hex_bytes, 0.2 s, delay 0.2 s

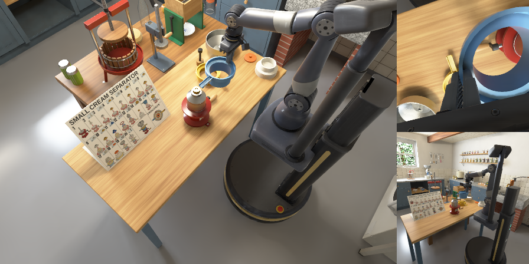R 149 870 903, 0 100 0, -64 0 -77, 5. Base. Camera 1155, 1 86 51, 100 -1 0

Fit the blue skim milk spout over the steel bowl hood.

75FA2174C800800800FFF800800800
